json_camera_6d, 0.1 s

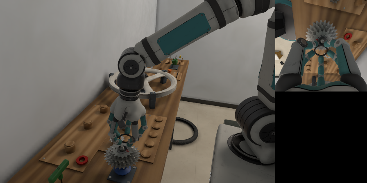R -39 147 648, -10 89 45, -48 -44 76, 40, tips 0 -27 146, 26 -9 146, 17 22 146, -17 23 146, -27 -9 146. Camera 553, 2 -90 -44
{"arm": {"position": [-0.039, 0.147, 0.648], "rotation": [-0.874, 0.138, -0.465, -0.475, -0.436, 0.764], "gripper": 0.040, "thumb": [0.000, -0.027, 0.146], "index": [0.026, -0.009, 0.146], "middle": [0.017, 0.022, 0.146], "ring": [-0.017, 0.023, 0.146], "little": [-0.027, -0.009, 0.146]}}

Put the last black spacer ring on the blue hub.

{"arm": {"position": [-0.048, 0.165, 0.638], "rotation": [-0.878, 0.193, -0.438, -0.478, -0.395, 0.784], "gripper": 0.025, "thumb": [0.000, -0.025, 0.146], "index": [0.023, -0.008, 0.144], "middle": [0.016, 0.020, 0.145], "ring": [-0.016, 0.021, 0.145], "little": [-0.024, -0.008, 0.146]}}
